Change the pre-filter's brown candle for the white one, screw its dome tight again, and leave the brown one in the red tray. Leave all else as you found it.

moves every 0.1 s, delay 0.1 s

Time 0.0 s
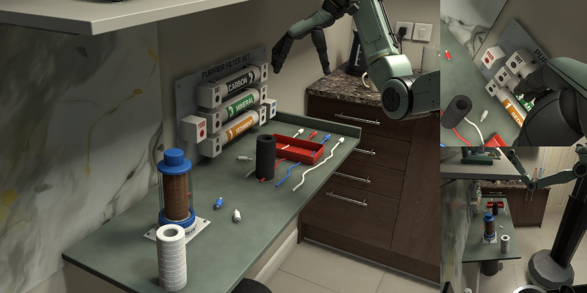C525 R556583558500600500401500517115t519487648i527625649m505626650r484626645e608584499

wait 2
R500501500e501499498
Re501497497
Re502495495
Re502494494
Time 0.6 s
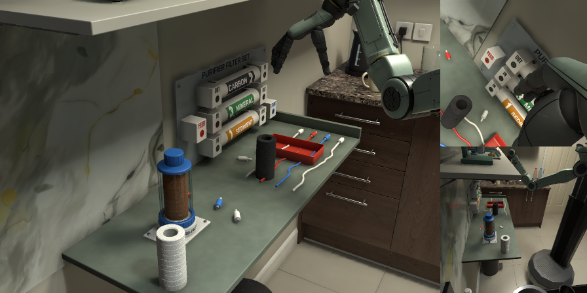C525 R555583558500600500401500517115t519487648i527625649m505626650r484626645e608583499

Re502494494
Re502494494
Re502492494
Re502492493
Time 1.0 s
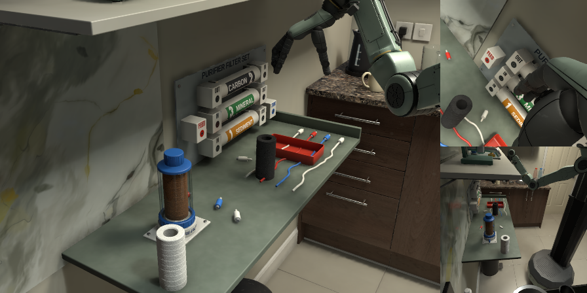C525 R556583558500600500401500517115t519487648i527625649m505626650r484626645e609580496

Re502493494
R500500499e502494496
R500499500e501496497
hold
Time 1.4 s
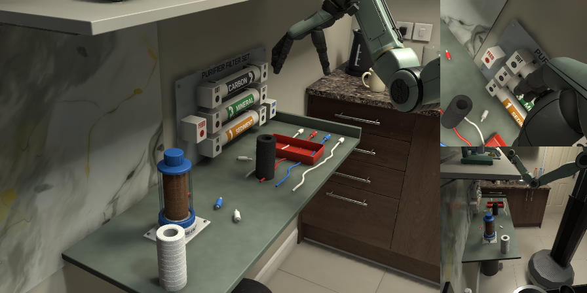C525 R556583558500600500401500517115t519487648i527625649m505626650r484626645e610577494

hold
hold
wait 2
Ri501500500r500496501
Ri502500500m501500500r500473498
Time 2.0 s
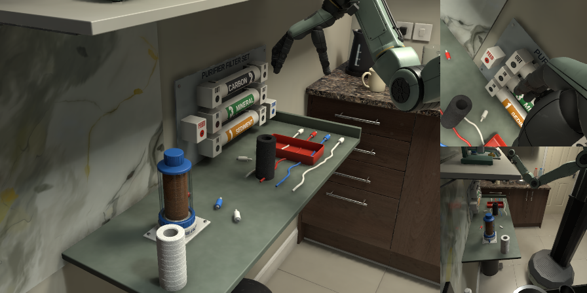C525 R556583558500600500401500517115t519487648i527625649m505626650r484626645e610577493

Ri503500500m502500500r501433476
Rm503500500r502432446
Rr503460441
Rr502491462
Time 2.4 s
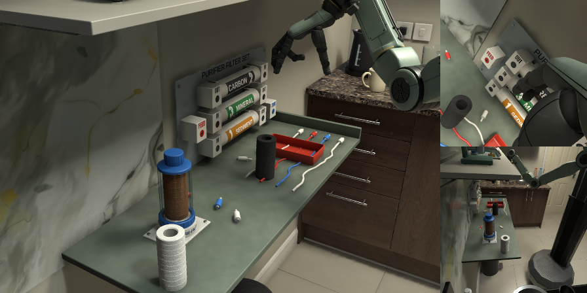C525 R556583558500600500401500517115t519487647i530625649m508626650r486551604e610576493

Rr501500486
Rr500500496
R499500497499501500500t500502501i500495501m500498500
R494502490497506502500t500506501i500492501m500494500
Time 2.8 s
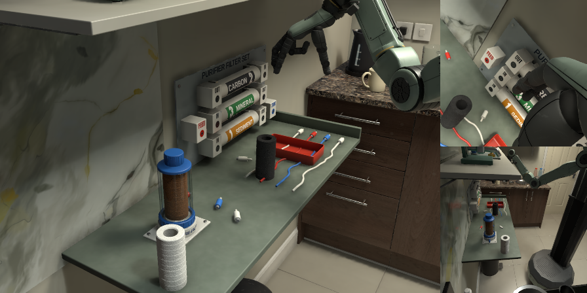C525 R555583558500600500401500517115t519487647i530625649m508626650r487548580e610576493

R487504481495511504500t500509501i500490500m500491500
R480506471492516506500t500511501i500490500m500490500
R475508463490520508500i500490500m500490500
R473510460490523508500t500506500i500495500m500490500
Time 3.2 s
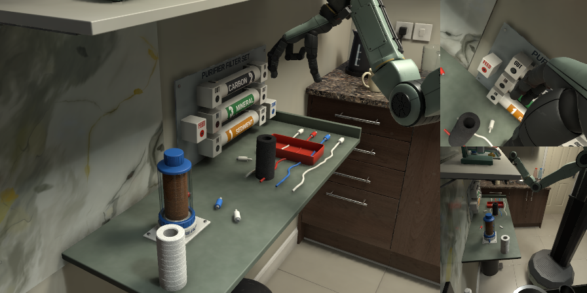C525 R549585548492599491407496536096t520497649i530611650m508615650r486548580e609583488

R472509459491524507500t500503498i500496500m500495500
R471509458491523507500t500503498m500495500
R470510458492523507500
R470510458493524505500t500504500
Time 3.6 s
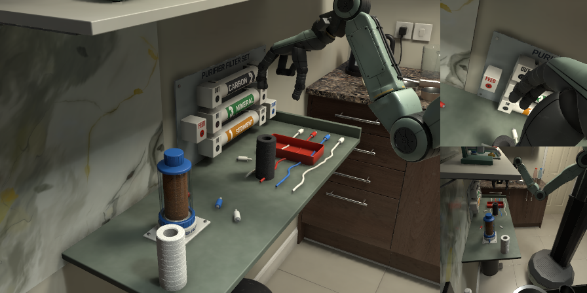C525 R535589529476596483427493568083t520504649i530606650m508606650r486548580e607596472

R470509458494524504500t500505501i500497500m500498500r500500499
R469509458495523504500t500501500i500501500m500499500r500501500
R468509458495523503500t499500500i500501500m500501500r500500501
R468509460496523502500i501500500m500501500r500500501
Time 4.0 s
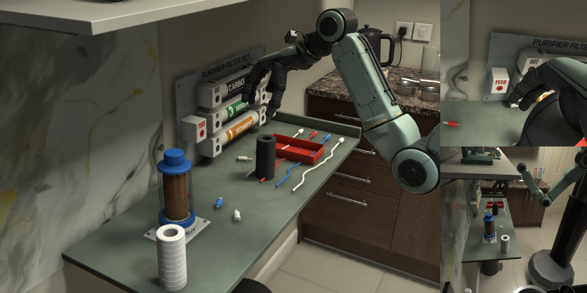C525 R521593511464592486457497590078t520507649i530605650m508604650r486549579e602605454

R468509461497523501500t500501500
R468508461498522500500
R467508461498522499500
R465509461498523499500
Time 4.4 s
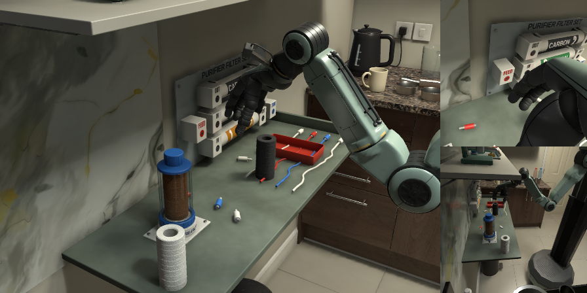C525 R507597493460591496490500600078t519508649i531604650m508605650r486548580e594606439

R464509461499523498500
R465508461500522496500
R467507464500521496500
R475505473500516497500
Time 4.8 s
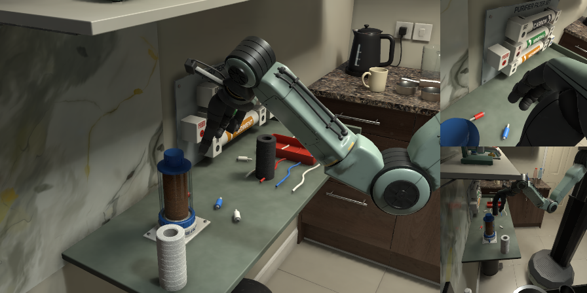C525 R492601476464593509525501597078t519508649i531604650m508605650r486548580e580600428

R483502482500510498500
R492501492499505499500
hold
hold
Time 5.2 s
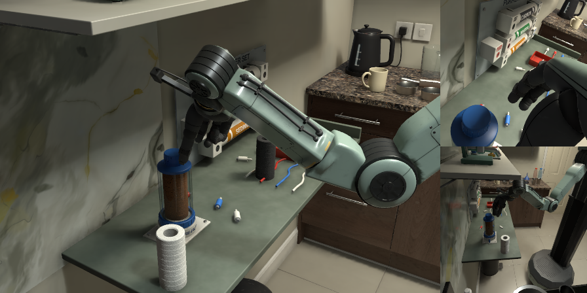C525 R486602470468594514539500592078t519508649i531604650m508605650r486548580e570592423

hold
R495502502498500496500t500501500i499499500m500498500
R490504504497500492500t500505500i499496500m500495500
R486506507495499489500i500496500m500495500
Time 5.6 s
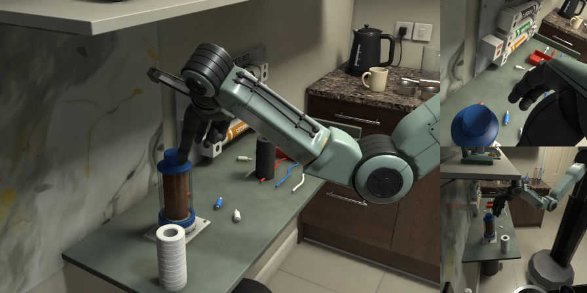C525 R485603470472595512539500592076t519508649i531604650m508604650r486548580e569591424

R484508508494499486500t500504500i500496500m500495500
R485507508494500487500t500504500i500496500m500495500
R486506507495500489500t500504500i500495500m500495500
R487506506496500491500t500504500i500495500m500495500
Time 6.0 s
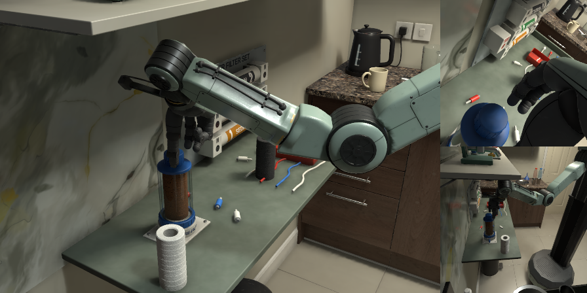C525 R479606473492600503539500592064t520514649i531598650m508597650r486548580e558578428

R487505506497500494500t500504500i500495500m500495500
R488504505498500497500t500504500i500495500m500495500
R493502503t500504500i500495500m500495500
Rt500504500i500495500m500495500
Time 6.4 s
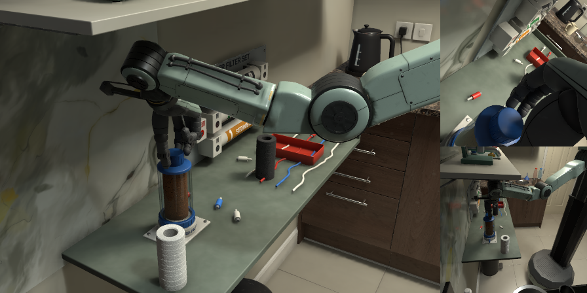C525 R474609475500600499539500592053t520519649i531591650m508590650r486548580e550565431

R501500499501499500500t500504500i500494500m500495500
Rt500504500i500494500m500495500
Rt500504500i500494500m500495500
R499500500t500505500i500499500m500495500
